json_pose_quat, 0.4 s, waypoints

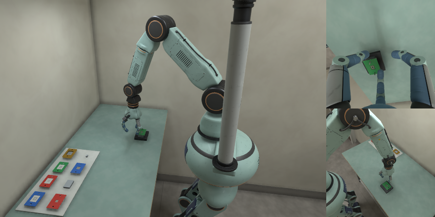R 419 -76 74, 0 0 -100, 84 -55 0, 59, tips 0 -38 146, 32 18 146, -32 18 147. Base. Camera -17 833 739, 25 -85 -46, -95 -31 5
{"arm": {"position": [0.419, -0.076, 0.074], "rotation": [0.001, -0.879, -0.476, 0.001], "gripper": 0.059, "thumb": [0.000, -0.038, 0.146], "index": [0.032, 0.018, 0.146], "middle": [-0.032, 0.018, 0.147]}, "base": [0.000, 0.000, 0.000]}

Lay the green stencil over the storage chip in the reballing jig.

{"arm": {"position": [0.470, 0.003, 0.073], "rotation": [0.002, -0.742, -0.670, -0.002], "gripper": 0.064, "thumb": [0.000, -0.040, 0.147], "index": [0.035, 0.020, 0.146], "middle": [-0.035, 0.020, 0.146]}}
